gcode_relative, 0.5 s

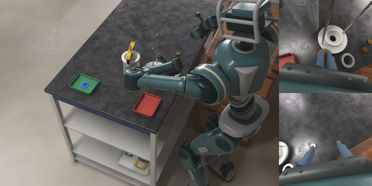R 458 -232 115, 58 0 -81, 0 -100 0, 71. L 411 97 77, 58 -11 -81, -18 -98 0, 10. Base. Camera -422 1081 1415, 47 -46 -76, -72 -69 -3

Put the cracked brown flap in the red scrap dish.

T2 G91 G1 X-9.8 Y101.5 Z-2.4 A0.0 B0.2 C-24.0 S0.0
